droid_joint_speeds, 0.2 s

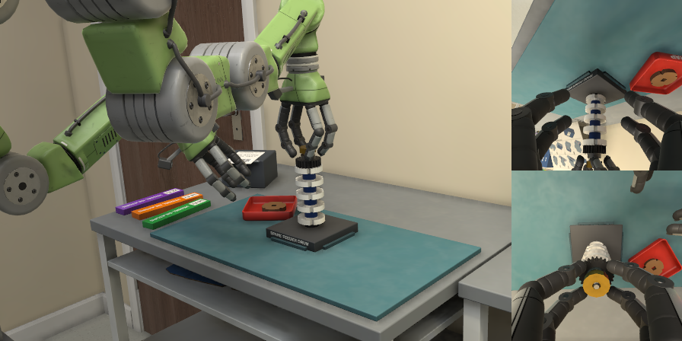R joints -22 25 55 31 125 142 56, 586 4 1065, 0 0 -100, -1 100 0, 24, tips 19 -20 147, 18 20 147, -18 20 147, -18 -20 147. L joints 2 -28 45 100 61 -108 -95, 488 101 1009, 44 -43 -79, 69 72 0, 65, tips 18 40 146, 18 -40 147, -18 -40 147, -18 40 147. Torso joints 810. Base. Camera -279 -789 1353, 65 71 -27, 72 -69 -7

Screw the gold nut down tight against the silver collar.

[0.00, -0.01, 0.24, -0.36, 0.18, -0.24, -1.85, 0.82, 0.000, 0.000, 0.000, 0.000, 0.000, 0.000, 0.000, 0.000, 0.000, 0.000, 0.000, 0.000, 0.00, 0.00, 0.00, 0.00, 0.00, 0.00, 0.00, 0.49, 0.000, 0.000, 0.000, 0.000, 0.000, 0.000, 0.000, 0.000, 0.000, 0.000, 0.000, 0.000, 0.000, 0.000, 0.000, 0.00]
